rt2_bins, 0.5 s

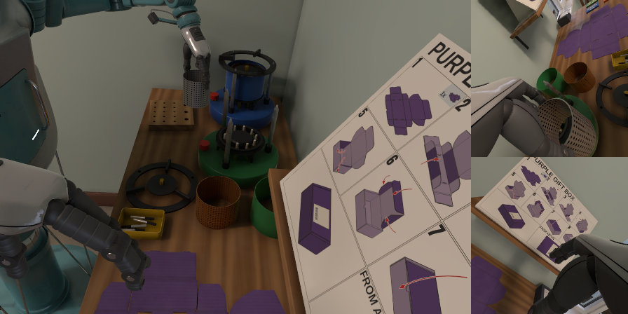R 523 -408 446, 29 0 -96, 96 0 29, 96, tips 15 -12 123, 21 106 124, 4 106 125. L 484 310 272, 0 0 -100, -74 67 0, 50, tips 15 -2 125, 15 -92 125, 7 -44 63. Base. Camera 654 -555 710, -3 78 -63, 99 12 10

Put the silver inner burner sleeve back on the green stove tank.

0 128 128 128 128 128 128 0 128 128 128 128 128 128 128 128 128 198 115 175 127 128 185 161 128 128 128 128 128 128 128 128 128 128 128 128
